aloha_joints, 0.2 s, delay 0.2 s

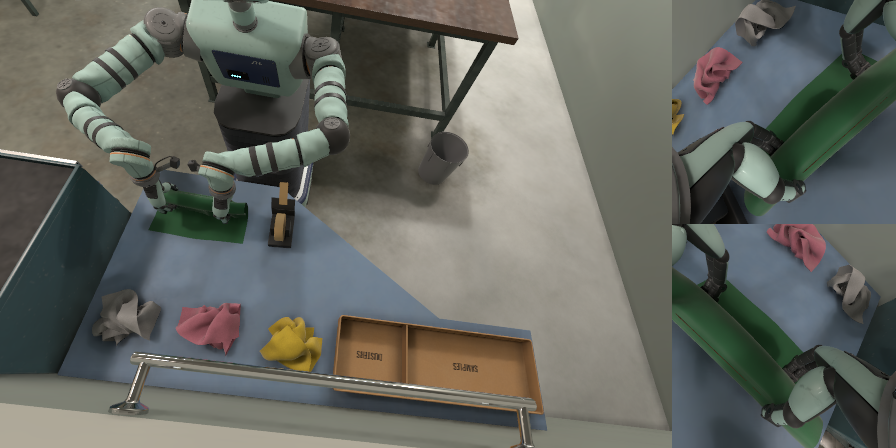R joints 84 53 -54 96 115 -112 97, 555 -139 59, -50 7 -86, 86 0 -50, 32, tips 13 15 104, 17 60 105, 3 60 105. L joints 105 39 -80 85 117 -94 99, 555 13 58, -50 -7 -86, -86 0 50, 33, tips 12 -16 104, 17 -61 105, 3 -62 105. Torso joints 119. Base. Camera 961 297 875, -44 5 -90, -12 99 11
[1.839, 0.686, -1.389, 1.485, 2.042, -1.646, 1.735, 0.41, 0.012, -0.016, 0.104, 0.017, -0.061, 0.105, 0.003, -0.062, 0.105, 1.466, 0.930, -0.947, 1.670, 1.999, -1.962, 1.686, 0.40, 0.013, 0.015, 0.104, 0.017, 0.060, 0.105, 0.003, 0.060, 0.105, 0.119, 0.000, 0.000, 0.000]

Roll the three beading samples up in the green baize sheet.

[1.840, 0.605, -1.388, 1.247, 2.328, -1.798, 1.626, 0.23, 0.014, -0.033, 0.101, 0.017, -0.050, 0.103, 0.004, -0.057, 0.103, 1.553, 0.865, -1.034, 1.447, 2.267, -2.090, 1.658, 0.21, 0.014, 0.032, 0.101, 0.018, 0.049, 0.102, 0.004, 0.053, 0.103, 0.119, 0.000, 0.000, 0.000]
